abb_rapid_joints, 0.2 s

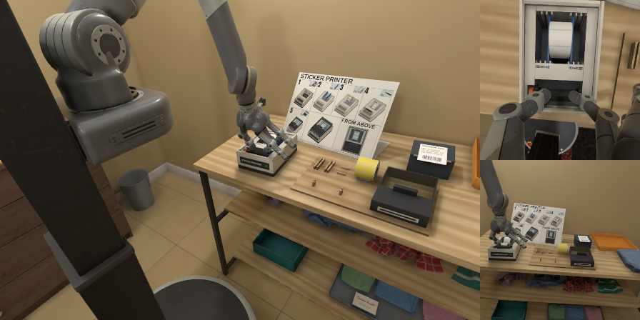R joints -16 51 -21 127 117 25 -43, 525 -14 101, 26 5 -97, 14 -99 -2, 33, tips 0 -30 177, 30 126 156, 0 27 178, -30 126 155. Torso joints 923. Base. Camera -122 -580 572, 59 62 -52, 67 -73 -11
MoveAbsJ [-16.2,50.8,-21.1,127.5,117.4,25.4,-43.0], vmax, fine, tool0;
g_MoveTo 33.2;
Set_thumb [0.0,-29.7,176.5];
Set_index [30.3,125.7,155.7];
Set_middle [0.0,26.8,178.0];
Set_ring [-30.3,126.1,155.4];
Set_torso [922.6];
Set_base [0.0,0.0,0.0];

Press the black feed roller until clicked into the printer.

MoveAbsJ [-15.8,51.5,-20.8,127.0,117.3,25.7,-43.0], vmax, fine, tool0;
g_MoveTo 24.6;
Set_thumb [0.0,-24.6,175.2];
Set_index [30.3,125.6,155.7];
Set_middle [0.0,23.9,179.9];
Set_ring [-30.3,125.9,155.5];
Set_base [0.2,0.0,0.0];
